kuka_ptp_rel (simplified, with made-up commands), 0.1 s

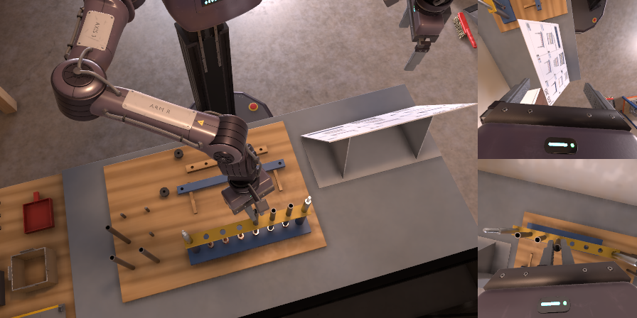R joints 99 35 -109 89 -63 -8 -43, 606 -160 262, 34 4 -94, 11 -99 0, 13. L joints 156 40 -147 103 -76 43 -167, 465 299 475, 0 0 -100, -86 50 0, 110. Torso joints 863. Base. Camera 831 -284 1216, -36 15 -92, 45 89 -3

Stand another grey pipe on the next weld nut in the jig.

R: PTP_REL {A1 -0.73, A2 -0.24, A3 -0.29, A4 -0.33, A5 0.74, A6 -0.45, A7 -0.14}
R: GRIP(0.4)
